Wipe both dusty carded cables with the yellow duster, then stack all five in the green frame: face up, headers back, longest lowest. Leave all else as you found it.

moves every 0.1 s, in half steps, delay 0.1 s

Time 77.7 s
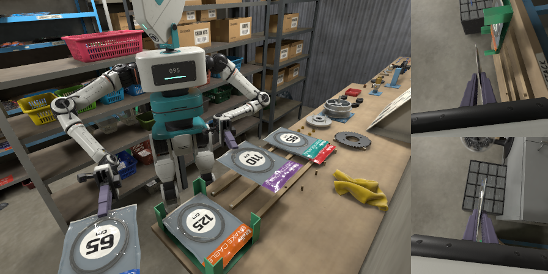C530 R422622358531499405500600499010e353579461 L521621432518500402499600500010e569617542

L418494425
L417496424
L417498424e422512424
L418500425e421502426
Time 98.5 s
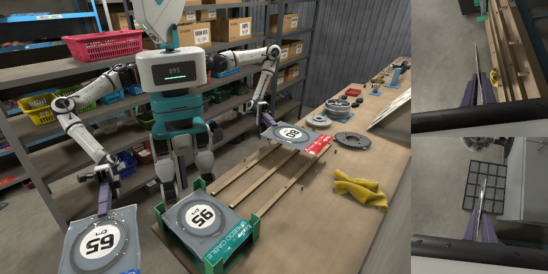C530 R422622358531499405500600499010e353579461 L573626481517500401500600500010e588559573

L420492424
L417490424
L418490425500500500500
L418490425
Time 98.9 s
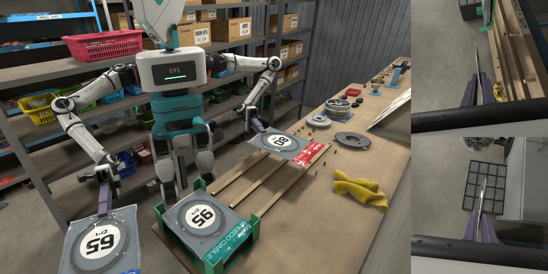C530 R422622358531499405500600499010e353579461 L556624464517500401500600500010e589574568

L418490425
L420492424e473588431
L420492424e466582423
L418492425e457576418
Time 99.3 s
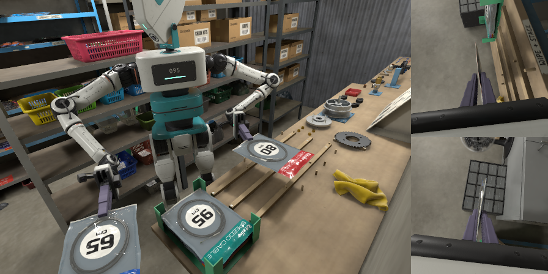C530 R422622358531499405500600499010e353579461 L538622447518500402500600500010e585594556

L418492425
L420492424
L420492424
L418494425e431542416
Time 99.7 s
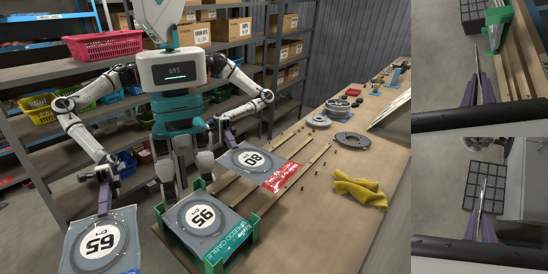C530 R422622358531499405500600499010e353579461 L520620430517500402500600500010e574610537

L418496425e428532418
L420498424e423524423
L420498424e422518428
L420500424e417510433
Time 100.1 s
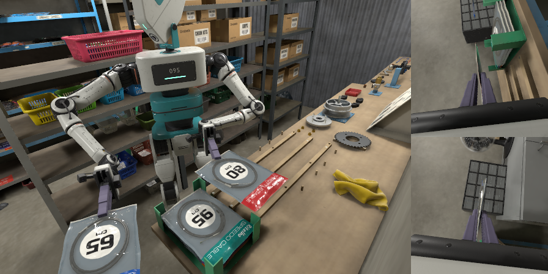C530 R422622358531499405500600499010e353579461 L502619413517500402500600500010e558618519

L420500424e415502436
L421502426e413496442
L423506430e413492446
L430510435e418488455
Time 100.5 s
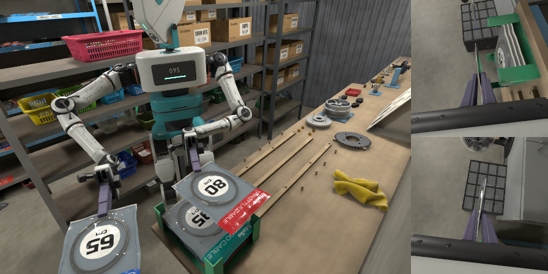C530 R422622358531499405500600499010e353579461 L485619396517500402500600500010e539619505

L452528455e440494475
L477544478e465502493
L495536494
hold
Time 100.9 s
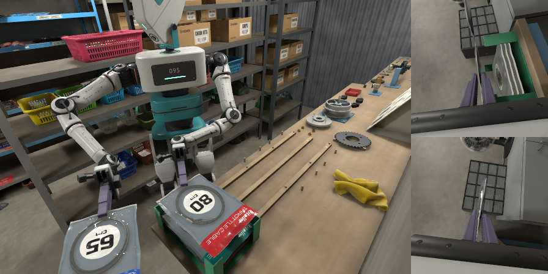C530 R422622358531499405500600499010e353579461 L476626388517500401500600500010e525617498

hold
L503500501500500500500
hold
hold
L500504500
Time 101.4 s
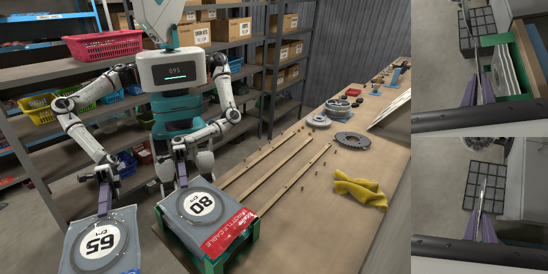C530 R422622358531499405500600499010e353579461 L476626388517501401500600501010e525618499

L500512500
L500522500500500500500
L500530500502500504500
L500532500502500504500
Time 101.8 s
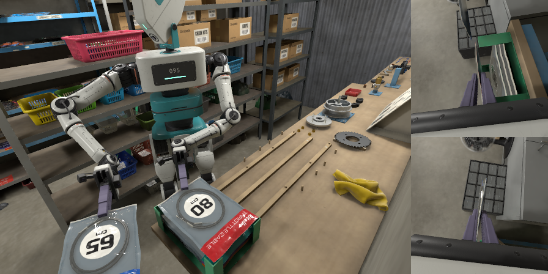C530 R422622358531499405500600499010e353579461 L476629388517501401499600501010e524618499

L500530500504500503510
L500518500503500501506
hold
hold
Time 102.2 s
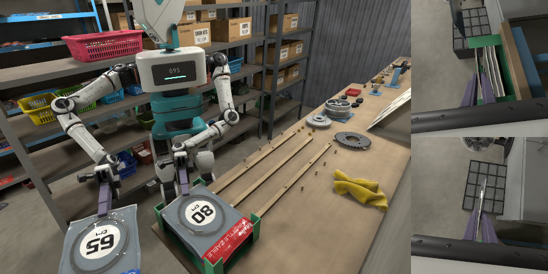C530 R422622358531499405500600499010e353579461 L476635387517504402497600504010e522620500

L498500501
hold
hold
hold
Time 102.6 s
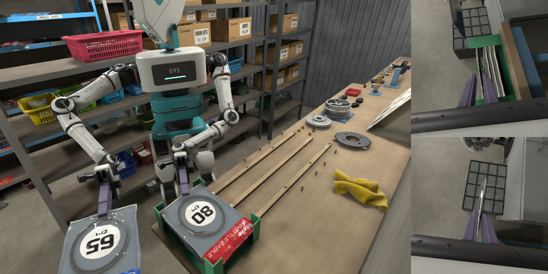C530 R422622358531499405500600499010e353579461 L476635387517504402497600503016e522620500

R533498516500492500500 L495500530e512506510
R567496533500484500500 L491500561e521516523
R591494545500478500500 L491500577e523524531
R597494548500476500500 L492500581500498500529e522524534
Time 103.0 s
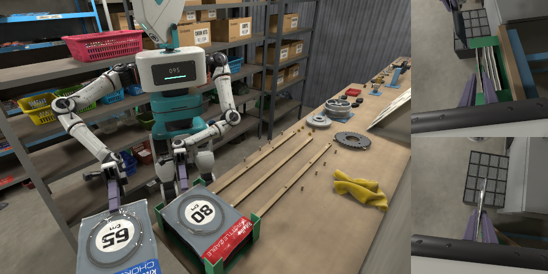C530 R431621363538500408500600500010e354579460 L475635396517504401497600504016e525621503

R601496551500476500500 L509500581
R601496551498476501500e527500483 L529498582
R602496553498476501500e531498482 L550498578498500501500
R601494551500476500500e532502483 L562496571
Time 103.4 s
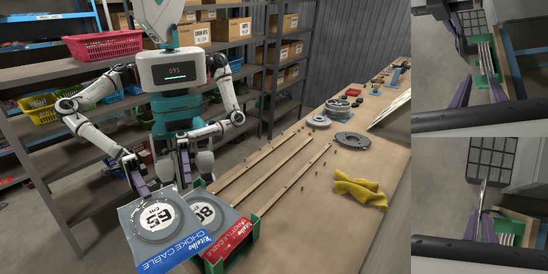C530 R453620374555500416500600500010e359579457 L477635414517504402497600504045e532626511

R596500549500476500500e532502483 L568498570
R587506545500480500500 L568496570
R559524530500486500500 L567498569
R528538515 L566496565e565480552
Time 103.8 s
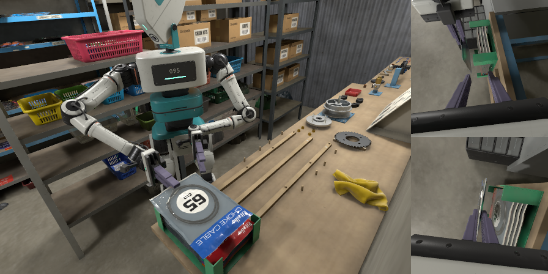C530 R473621384567501426499600500010e366580454 L492635430516504401496600504045e548626523

R507530505499498498500 L554496555
L539498540
L522500520
R500498500500500500500
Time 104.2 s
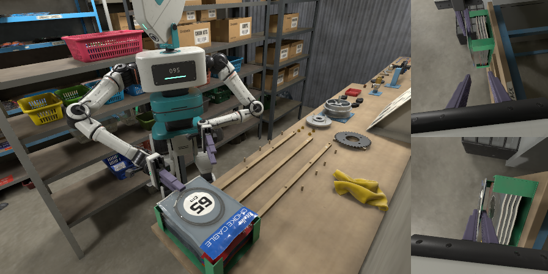C530 R475626385569500427499600500010e370584453 L502634441516504401497600504045e560623533

L502500499
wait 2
R499504498
R499512498
R500526500504500503500
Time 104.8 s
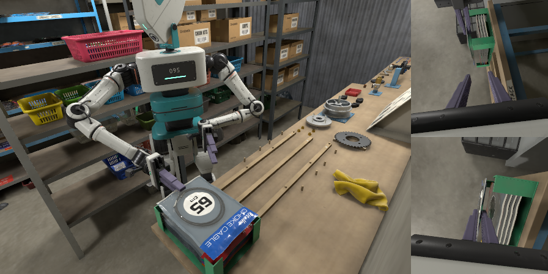C530 R475627385569501427499600500010e370584453 L502634441517504402497600503045e560622534

R500534500505500506510
R500524500505500504506
hold
hold
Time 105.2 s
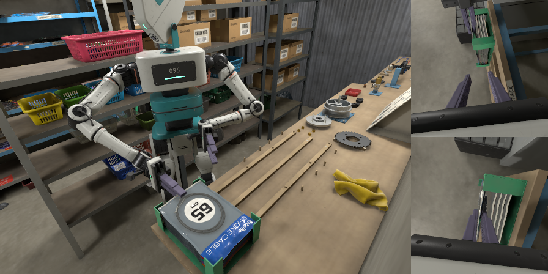C530 R475633385569505427496600504010e371585453 L502634441517504402497600503045e560622534

hold
hold
hold
hold
R475500526
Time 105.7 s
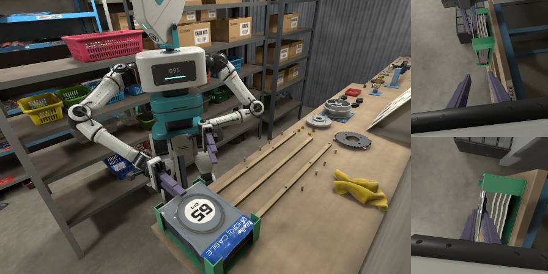C530 R475632385569505427496600504016e371585453 L502634441517504402497600503045e560622534

R452500550e449492520
R437498560e440490527
R433494558499500498540e433486532
R422486545499498498540e426478541 L500500500
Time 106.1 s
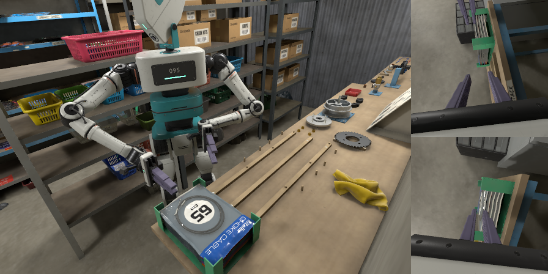C530 R464632395568505427496600504016e361584457 L502634441517504401497600503045e560622534

R413474527498498501540e421466548
R422472514500500500535
R442478506
R471488501
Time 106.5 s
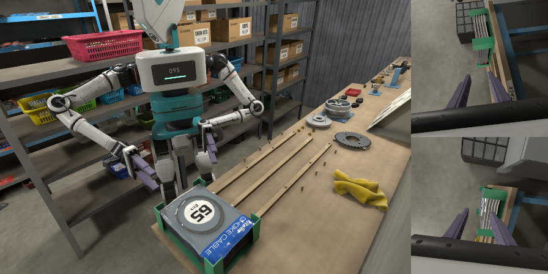C530 R447627401568505427496600504058e346578467 L502634441517504401497600503045e560622534

R491496500
hold
hold
hold
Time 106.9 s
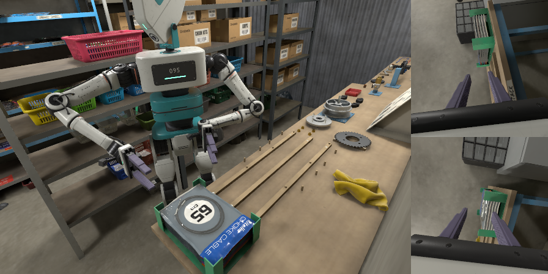C530 R445626401569505427497600504064e343577469 L502634441517504402497600503045e560622534

hold
hold
hold
hold
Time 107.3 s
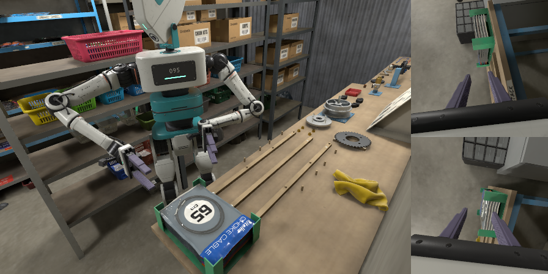C530 R445626401568505427497600504064e343577469 L502634441517504402497600503045e560622534

hold
hold
hold
hold
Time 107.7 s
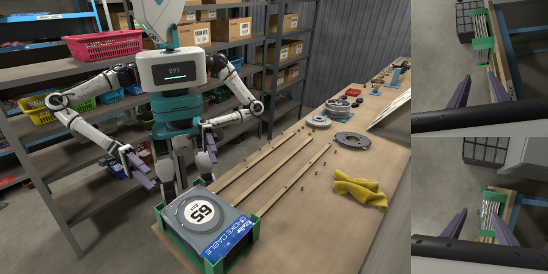C530 R445626401568505427497600504064e343577469 L502634441517504402497600503045e560622534

done
